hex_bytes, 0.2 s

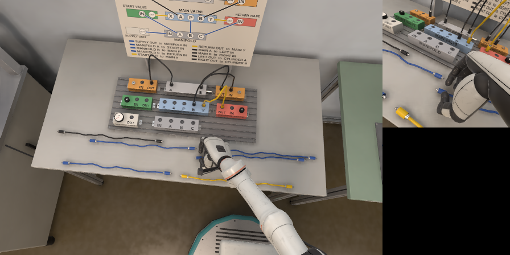R 37 1212 280, -35 93 -7, -4 5 100, 7, tips 24 46 155, 25 88 157, 9 61 105, -14 57 94, -31 55 84. Base. Camera 1230, 0 95 32, 100 0 0

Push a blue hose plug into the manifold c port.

7E380586380B80E804F18800800800800800800800800800800800800800800800800800800
